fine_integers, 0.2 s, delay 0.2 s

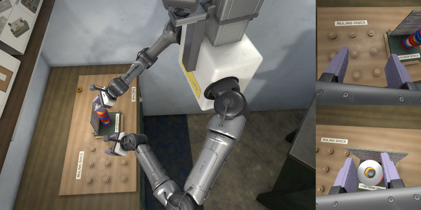R 525 -127 1096, 77 1 -64, 1 -100 0, 43. L 500 106 1087, 67 -37 -64, -49 -87 0, 66. Base. Camera 391 515 2068, -15 -49 -86, -95 30 -1
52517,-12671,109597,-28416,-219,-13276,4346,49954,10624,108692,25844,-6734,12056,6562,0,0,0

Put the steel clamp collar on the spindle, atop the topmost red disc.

52533,-12660,107757,-28416,-220,-13278,3571,49976,10609,108715,25854,-6740,12062,6562,5,4,1
